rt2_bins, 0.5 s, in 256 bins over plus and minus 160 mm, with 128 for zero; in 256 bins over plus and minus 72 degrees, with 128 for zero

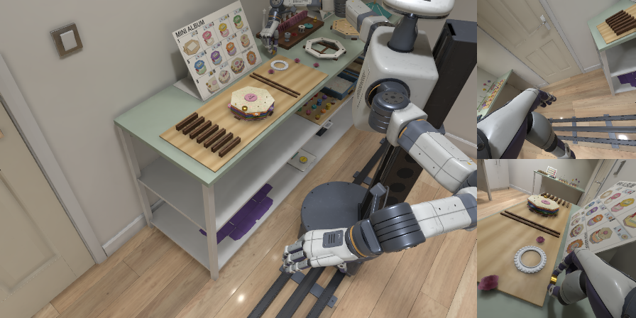R 502 -485 43, -25 17 -95, 50 87 2, 7, tips 15 31 124, 16 61 125, 6 45 63, -10 42 56, -22 42 51. L 229 703 223, 0 0 -100, -100 0 0, 96, tips 15 12 123, 21 -106 124, 4 -106 125, -13 -107 122, -28 -104 102. Base. Camera 318 1099 925, 15 -67 -72, -97 -23 1

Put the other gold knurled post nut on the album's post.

0 97 150 137 124 95 144 255 128 128 128 128 128 128 128 128 128 128 128 128 128 128 128 128 128 128 128 128 128 0 128 128 128 128 128 128 128 128 128 128 128 128 128 128 128 128 128 128
